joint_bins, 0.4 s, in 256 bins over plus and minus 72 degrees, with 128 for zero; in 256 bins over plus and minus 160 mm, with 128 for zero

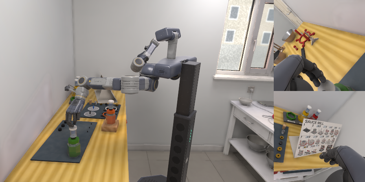R joints -36 103 47 110 -80 -115 -67, 416 -264 402, 0 0 -100, 100 0 0, 96, tips 15 -12 123, 21 106 124, 4 106 125, -13 107 122, -28 104 102. L joints 95 101 -98 91 64 -89 102, 320 628 204, 0 1 -100, 25 -97 -1, 14, tips 15 -33 124, 24 -61 126, 6 -61 125, -10 -40 66, -22 -39 59. Torso joints 638. Base. Camera -497 1353 739, 48 -83 -30, -85 -52 6

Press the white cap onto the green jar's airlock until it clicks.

128 128 128 128 128 128 128 255 128 128 128 128 128 128 128 128 128 128 128 128 128 128 128 128 127 127 128 127 129 128 36 128 128 128 128 128 128 128 128 128 128 128 128 128 128 128 128 128 128 128
